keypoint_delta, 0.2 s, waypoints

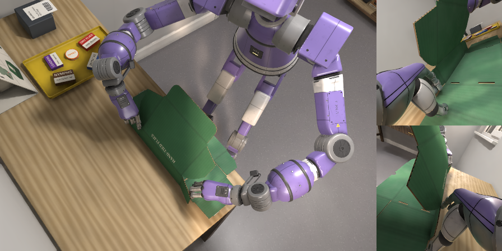R -59 1119 661, 8 98 20, 50 13 -85, 68, tips 15 -12 123, 15 99 125, 6 44 75, -10 40 66. L 193 1176 407, -35 92 16, 92 37 -11, 34, tips 16 -22 124, 21 -71 126, 4 -71 126, -12 -71 122. Base. Camera 1201, 11 87 49, 99 -13 0

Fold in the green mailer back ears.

R500501499502500496498499504t500500500i502495501m500500500r500500500 L499515500539513503465487502t496535498i500495500m500495500r499491499 B500500500
